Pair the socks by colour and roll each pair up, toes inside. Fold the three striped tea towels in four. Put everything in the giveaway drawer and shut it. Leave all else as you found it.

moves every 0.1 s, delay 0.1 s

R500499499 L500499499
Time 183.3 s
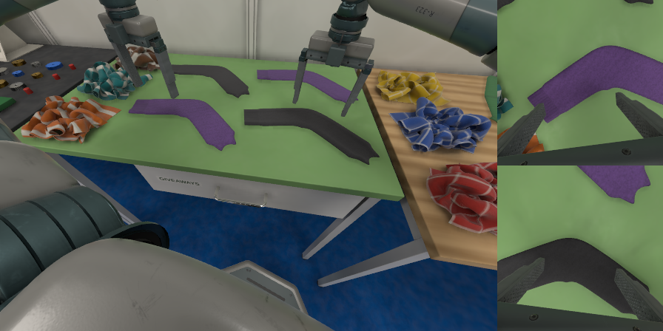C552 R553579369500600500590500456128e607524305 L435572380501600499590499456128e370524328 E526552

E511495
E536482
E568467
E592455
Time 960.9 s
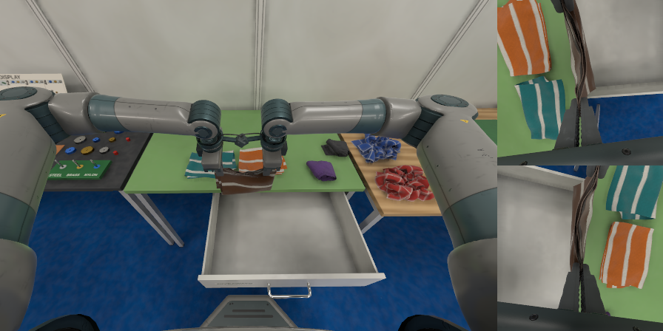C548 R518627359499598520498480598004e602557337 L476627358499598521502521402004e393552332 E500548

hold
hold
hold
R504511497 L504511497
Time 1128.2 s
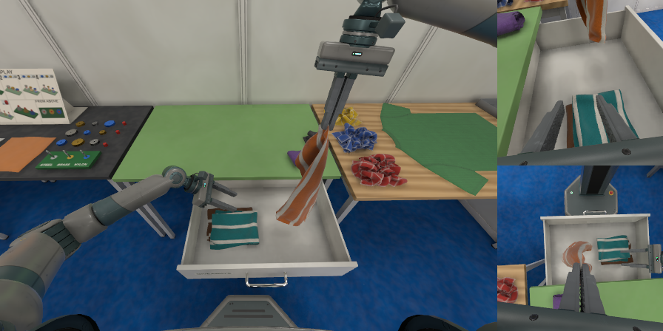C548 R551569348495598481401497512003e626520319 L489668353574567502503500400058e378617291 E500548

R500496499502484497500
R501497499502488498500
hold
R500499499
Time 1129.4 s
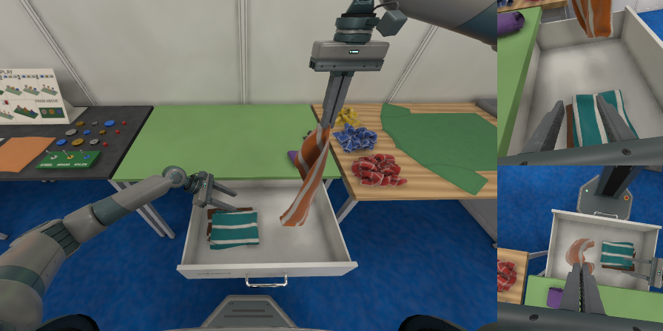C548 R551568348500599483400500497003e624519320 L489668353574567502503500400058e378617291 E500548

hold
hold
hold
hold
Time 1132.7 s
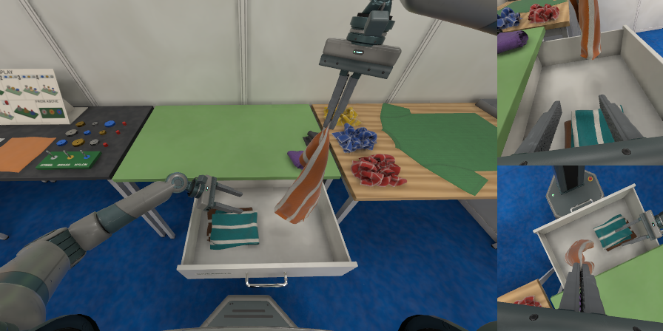C548 R553568349491598485416500555003e630517314 L495666351583555502503500400068e381622287 E500548

R501499499500515500500 L505498498500500496500
R501499499500515500500 L506497498500500496500
R502499499500516500500 L506498498500500496500
R502499499500516500500e504496494 L506497497500500496503
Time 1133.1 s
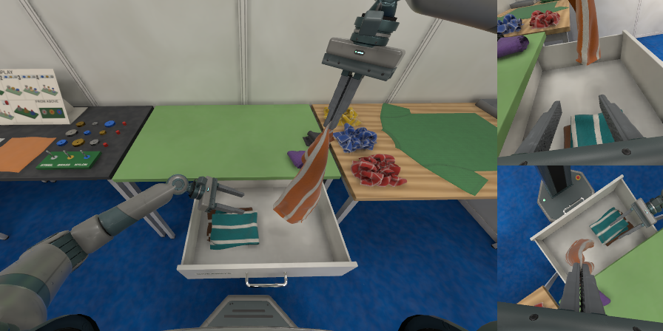C548 R553568349488598487428500570003e633517312 L497666350586551502503500400068e382624286 E500548

R502499499500516500500 L506498497500500496500
R501498499500516500500 L506497497501500496500
R501499500500516500500 L506497497501500496504
R501498500500516500500 L506497497500500496500
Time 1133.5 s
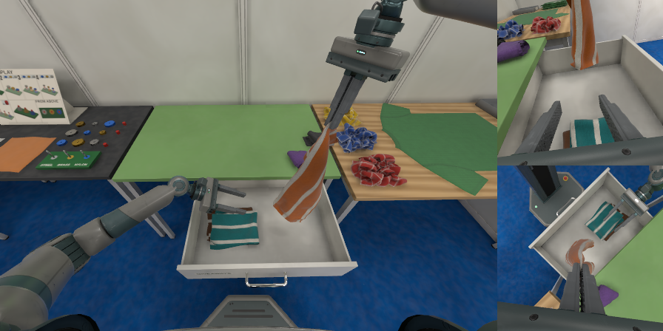C548 R554568349486598490442500581003e634515310 L499665350588547503503500400072e383626285 E500548

R502499500500516500500 L506498497500500496500
R502499499500516500500 L506498497500500496500
R502499499500515500500 L505498497500500496500
R501499499500515500500 L505497497500500496500
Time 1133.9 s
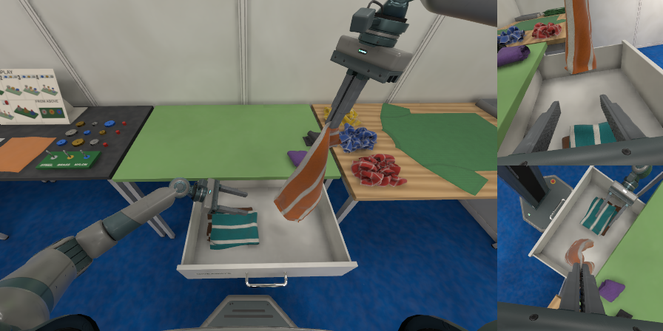C548 R554568349484598492457500590003e636515309 L501665349590543503503500400072e384627283 E500548

R501499500500516500500 L505498497500500496503
R502499500500516500500e503496495 L506498497500500496500
R502499500501515500500 L506498497500500496500
R501499499501511500500
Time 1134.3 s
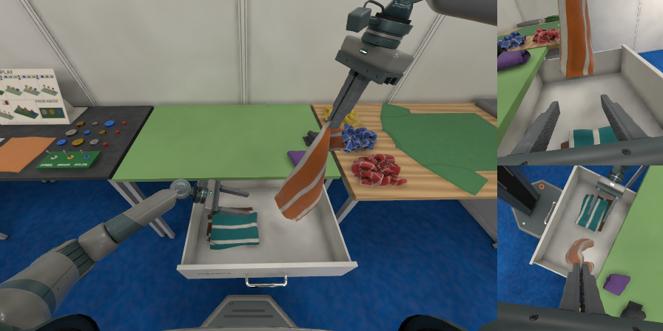C548 R555568349483598495473500596003e637514307 L503665348592539503503500400075e386629282 E500548

L502498499
hold
hold
hold
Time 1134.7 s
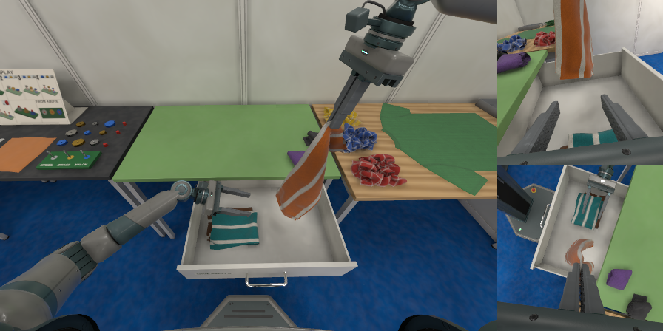C548 R555568350483598497480500598003e637514306 L504664348593538503503500400075e386630282 E500548

hold
hold
hold
hold
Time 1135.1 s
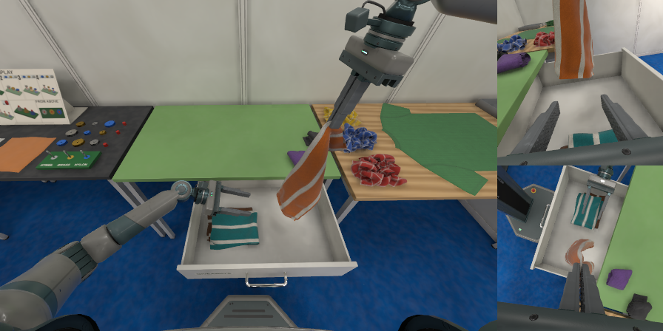C548 R555568349483598497480500598003e637514306 L504664348593538503503500400075e386630282 E500548

hold
hold
hold
hold
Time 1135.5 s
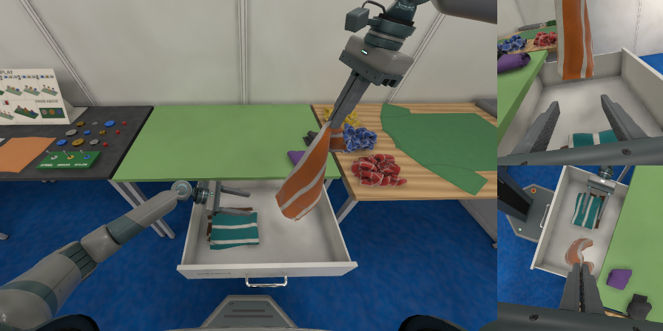C548 R555568349483598497480500598003e637514306 L504664348593538503503500400075e386630282 E500548

hold
L500499499
hold
hold
hold
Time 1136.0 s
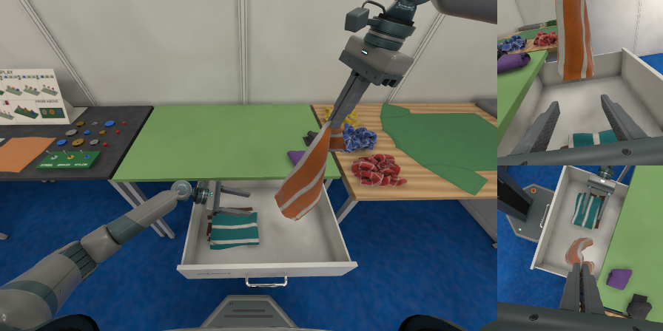C548 R555568349483598497480500598003e637514306 L504664348593538503503500400075e386630282 E500548

hold
hold
hold
hold
